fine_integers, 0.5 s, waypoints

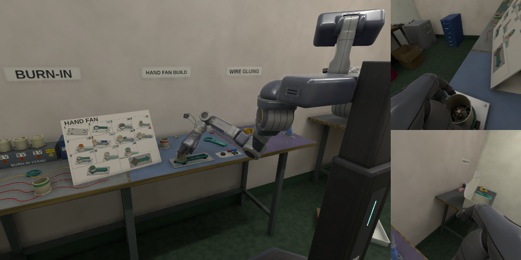R 355 -492 333, 50 -14 -85, 26 -91 31, 96, tips 15 -12 123, 21 106 124, 4 106 125, -13 107 122, -28 104 102. L 511 394 54, 29 30 -91, 71 -71 -1, 37, tips 15 -9 124, 15 -78 126, 6 -45 63, -10 -43 56, -22 -42 51. Base. Camera -427 741 533, 86 -39 -32, -41 -91 1
35516,-49229,33258,27697,4951,7106,9600,1493,-1204,12306,2112,10564,12424,394,10632,12533,-1255,10668,12163,-2815,10435,10223,51142,39430,5434,-26931,-11131,-5844,3716,1522,-917,12442,1521,-7799,12567,646,-4466,6294,-1000,-4306,5557,-2176,-4164,5065,0,0,0

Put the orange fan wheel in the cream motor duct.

35512,-49228,33273,27687,4950,7109,9600,1492,-1200,12307,2112,10562,12425,393,10631,12533,-1256,10666,12164,-2815,10434,10224,53267,38097,9731,-27895,-9778,-6136,5154,1513,-168,12449,1518,-9161,12551,646,-4357,7243,-992,-4063,6163,-2100,-3869,5722,-5,1,-1
